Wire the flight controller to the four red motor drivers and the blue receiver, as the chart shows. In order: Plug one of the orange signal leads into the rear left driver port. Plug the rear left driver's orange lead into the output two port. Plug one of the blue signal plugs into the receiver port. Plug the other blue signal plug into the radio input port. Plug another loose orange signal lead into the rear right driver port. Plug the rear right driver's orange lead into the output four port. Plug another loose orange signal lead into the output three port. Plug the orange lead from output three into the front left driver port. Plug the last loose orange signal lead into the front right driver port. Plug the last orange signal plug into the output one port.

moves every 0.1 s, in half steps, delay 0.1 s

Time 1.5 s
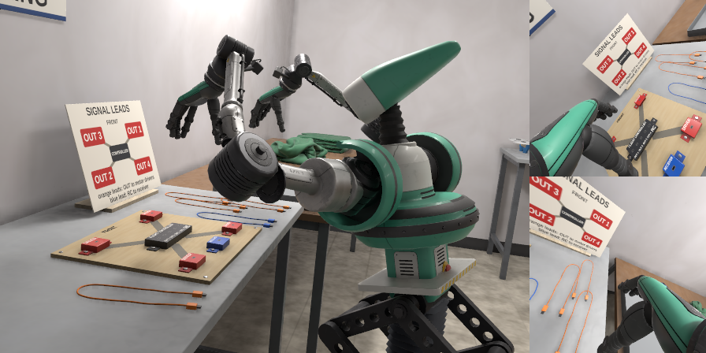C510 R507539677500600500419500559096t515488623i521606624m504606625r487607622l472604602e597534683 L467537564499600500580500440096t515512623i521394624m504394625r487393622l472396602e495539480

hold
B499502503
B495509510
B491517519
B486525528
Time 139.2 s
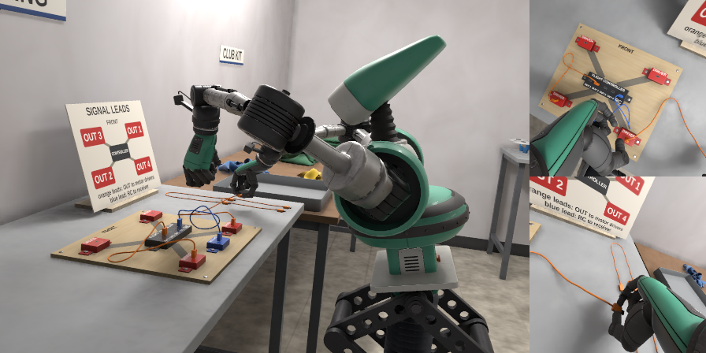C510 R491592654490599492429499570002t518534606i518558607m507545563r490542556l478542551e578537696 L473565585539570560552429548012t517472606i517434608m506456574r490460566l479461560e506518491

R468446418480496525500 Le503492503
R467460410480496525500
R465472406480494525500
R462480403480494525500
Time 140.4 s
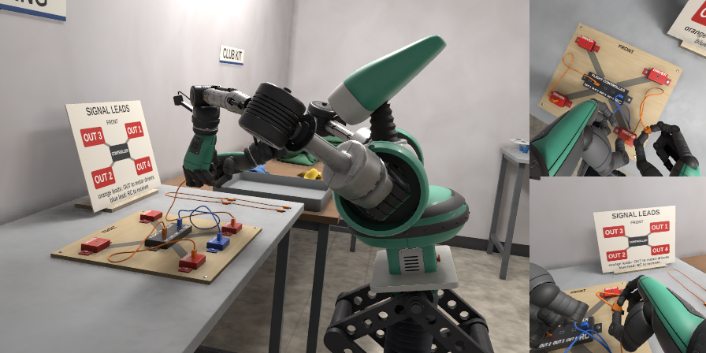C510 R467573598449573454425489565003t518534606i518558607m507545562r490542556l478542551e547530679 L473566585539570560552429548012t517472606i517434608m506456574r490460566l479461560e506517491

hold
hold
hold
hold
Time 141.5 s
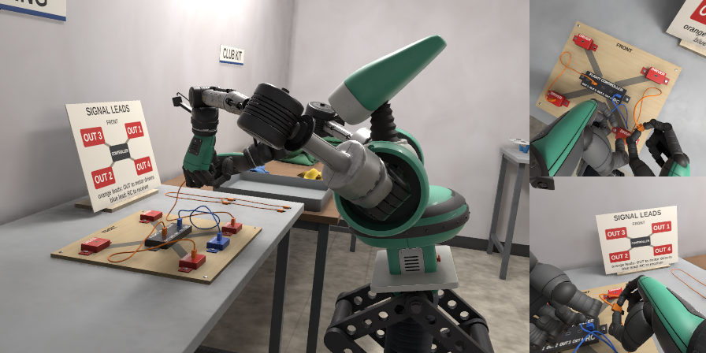C510 R467573596448571453425488565003t518534606i518558607m507545562r490542556l478542551e546531679 L472567587540569560551428547012t517472606i517434608m506456574r490460566l479461560e505517493

L490520545
L492518535
L496514523
L501510513
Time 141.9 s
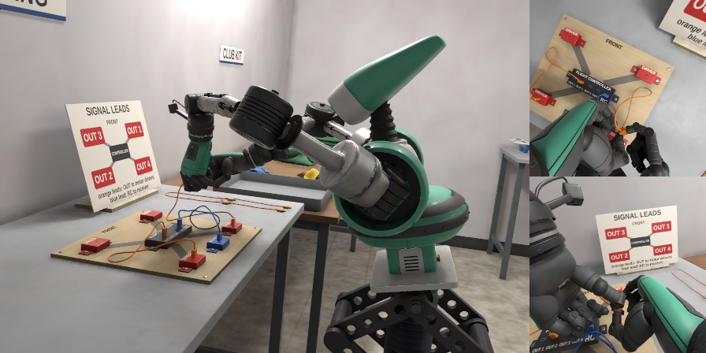C510 R467573596448571453425488565003t518534606i518558607m507545562r490542556l478542551e546531679 L470571596541567562549427548012t517472606i517434608m506456574r490460566l479461560e501519502

L502504506
hold
hold
hold
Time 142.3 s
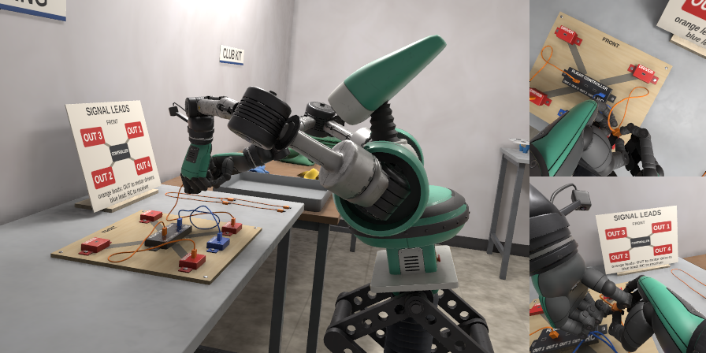C510 R467573596448571453425488565003t518534606i518558607m507545562r490542556l478542551e546531679 L470573598541567562549427548012t517472606i517434608m506456574r490460566l479461560e501519503

Lt500495500i500505500
L501500502
Li500505500
Li500505500
Lt500499500i501505500
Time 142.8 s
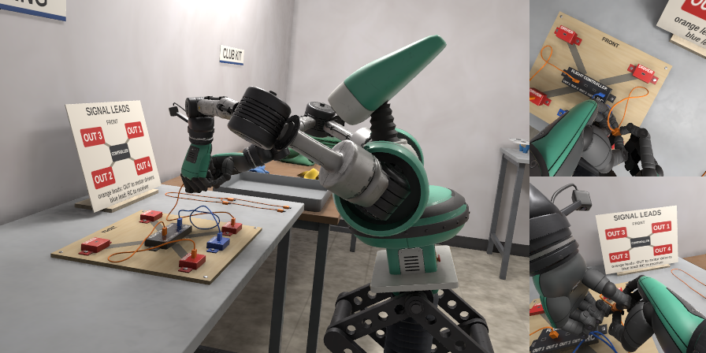C510 R467573596448571453425488565003t518534606i518558607m507545562r490542556l478542551e546531679 L470573598541567562549427548005t517467606i518439608m506456574r490460566l479461560e501519503

Lt500498500i501505500
Lt500497500i501505500
Lt500497500i500500499
Lt500497500
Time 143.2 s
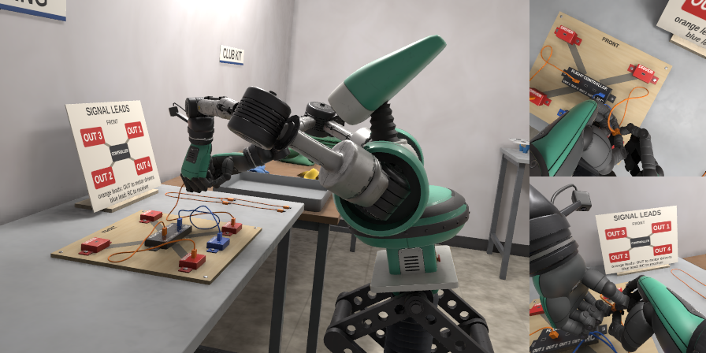C510 R467573596448571453425488565003t518534606i518558607m507545562r490542556l478542551e546531679 L470573598541567562549427548000t517465606i519444609m506456574r490460566l479461560e501519503

Lt500501500i500502499
Lt501493496i502511495m500500498r500499498l500500498
Lt502485490i503518489m500500497r500500497l501500497
Lt503479485i505522484m500500497r500500497
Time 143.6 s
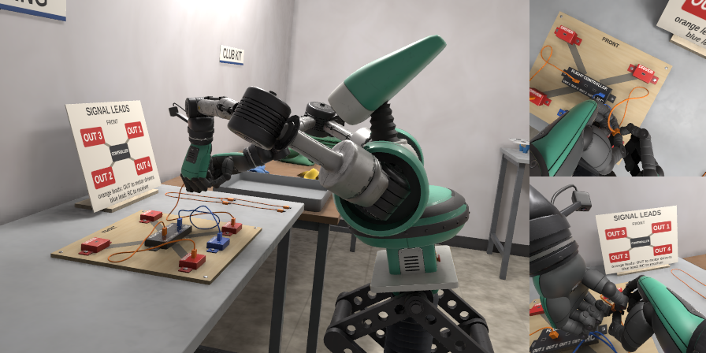C510 R467573596448571453425488565002t518535606i518558607m507545562r490542556l478542551e546531679 L470573598541567562549427548000t518464606i519445608m506456573r490460565l479461559e501519503

Ri501492496r500501500 Lm500500497r500500497l501499497
Lt503479485m500500497r500500497
Lm500500497r500500497l500500498
Rt500505498i501494497 Li505522483m500500497r500500497l500500498
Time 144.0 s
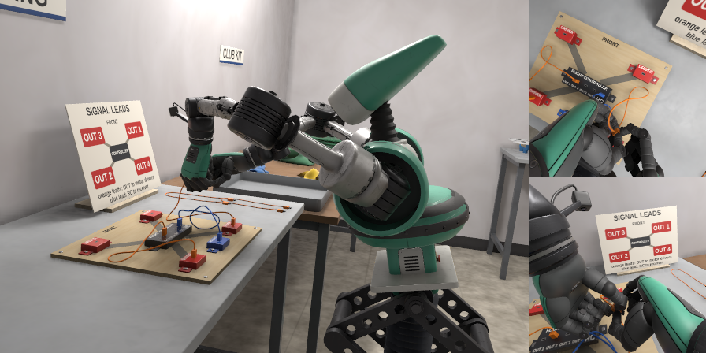C510 R467573596448571453425488565002t518535606i518558607m507545562r490543556l478542551e546531679 L470573598541567562549427548000t517463606i519445608m506456569r490460562l479460555e501519503

Rt500502499i500498499 Lm500500497l500500498
R502498499t500499500i500501500 Lm500500497r500499497l500499498
Rt500499500
Rt500498501i500502500 Lm500500497l500499498
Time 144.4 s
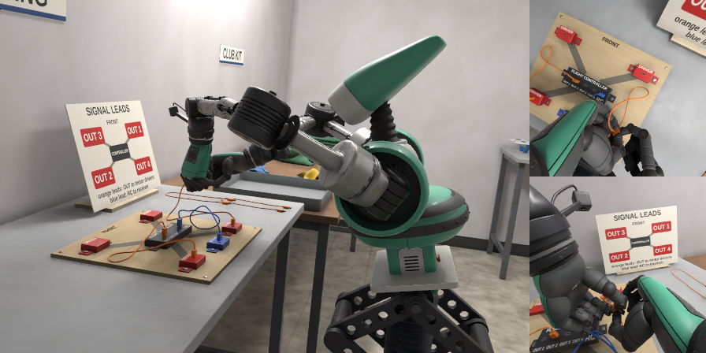C510 R467573596448571453425488565004t518534606i518559608m507545562r490543556l478542551e547531679 L470573598541567562549427548000t517463606i519445608m507456566r491459558l479460553e501519503

Rt500497500i500502500 Lr499499498
Rt500494501i499506500m500499502r500499501l500499501
Rt499490499i498511500m500499505r500500503
Rt497487501i498515500m500499506r500499504l500499504 Lm500499499r500498499l500499499
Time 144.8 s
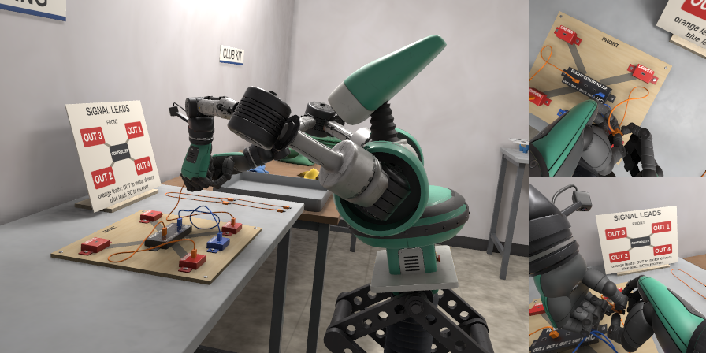C510 R467573596448571453425488565010t518529606i518564608m507545564r490542557l478541551e546531679 L470573598541567562549427548000t517463606i519445608m507456563r490459556l478459551e501519503

Rt497485507i498517506m500500506r500497505l501499503
Rt497488507m500500506r500498506l501499506
Ri499506505m500499505
Rr500501503l500499504
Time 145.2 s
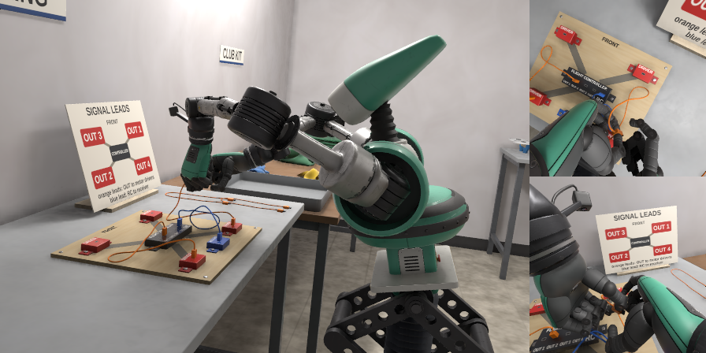C510 R467573596448571453425488565036t514513612i515582613m507544572r490540563l479540556e546531679 L470573598541567562549427548000t517463606i519445608m507455562r490457556l478458550e501519503

Rr500500502l500500502
Rt501500500m500500501
R507498508
R515494516
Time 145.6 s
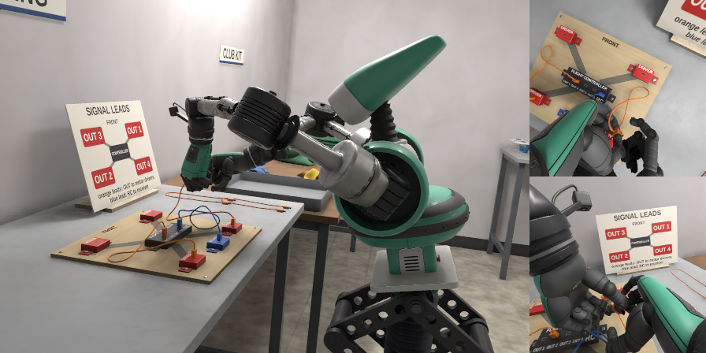C510 R467573597448571453425488565037t514511613i515583614m507543574r490540566l478539559e546531679 L470573598541567562549427548000t516463606i519445609m507455562r490457556l478458550e501519503

R527490530e536496527
R537488539e551496538
R542488546 L499500496499504503500
R541488544501496502500 L494500490497510508500
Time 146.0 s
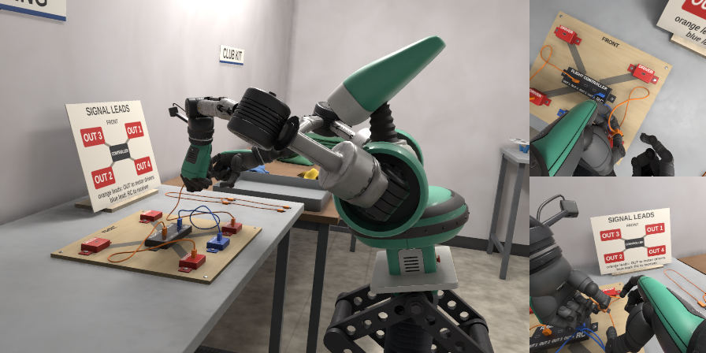C510 R473571603448571452425488565037t515511613i515583614m507543574r490540566l478539559e553530684 L470573598541567562549427547000t516463606i519445609m507455562r490457556l478458550e501520503

R531494529504490500500 L488504481494516513500
R515500511509484501500 L484504476492522518500e507492491
R498506490513476501500 L480506471492526523500e508490488
R490512476517468500500 L479506469491528525500
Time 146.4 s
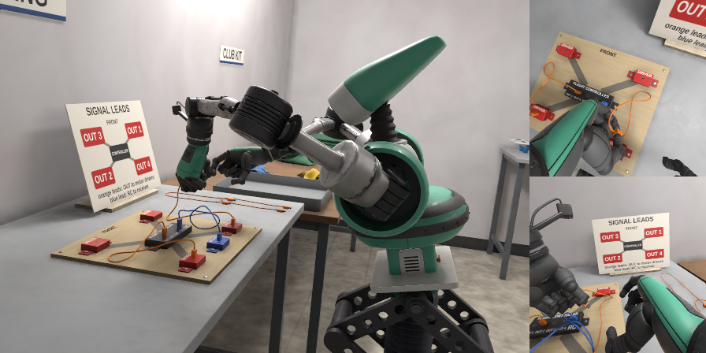C510 R478571608453573451418484555037t515511613i515583614m507543574r490540566l478539559e564533691 L466574593540576551565437542000t516463606i519445609m507455562r490457556l478458550e502518501

R486514469518466502500 L479506469490530523500
R485514467518466502500 L479506469490530523500
R484514470518466502500 L481506469490528523500
R484514470516466502500 L481506469490528523500t505479486i505522482
